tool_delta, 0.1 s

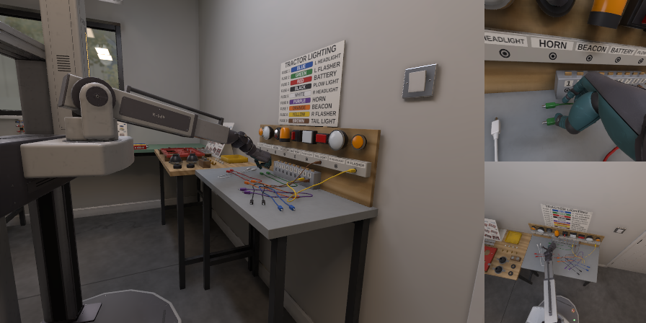R 126 246 1289, 15 86 49, 99 -10 -11, 10, tips 15 27 122, 15 68 123, 6 36 87, -9 32 78, -18 32 70. Base. Camera 1074, 0 17 99, 100 -2 0

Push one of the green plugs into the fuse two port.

R500500503500500500500t500500500m499499500r500500499l500500501 B500500500
